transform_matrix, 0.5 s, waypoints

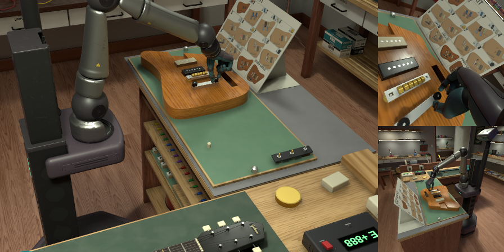R 536 60 944, 0 -1 -100, 87 50 -1, 13, tips 15 28 124, 15 67 125, 7 44 74, -10 40 66, -21 39 59. Base. Camera -184 -1321 1831, 33 74 -58, 92 -39 2
matrix: -0.501 0.865 -0.004 0.536 0.865 0.501 -0.009 0.060 -0.006 -0.008 -1.000 0.944; gripper: 0.013; thumb: 0.015 0.028 0.124; index: 0.015 0.067 0.125; middle: 0.007 0.044 0.074; ring: -0.010 0.040 0.066; little: -0.021 0.039 0.059
base: 0.000 0.000 0.000

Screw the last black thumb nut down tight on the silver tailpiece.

matrix: -0.997 -0.074 -0.002 0.537 -0.074 0.997 0.002 0.061 0.002 0.002 -1.000 0.945; thumb: 0.014 0.027 0.124; index: 0.015 0.066 0.125; middle: 0.006 0.044 0.075
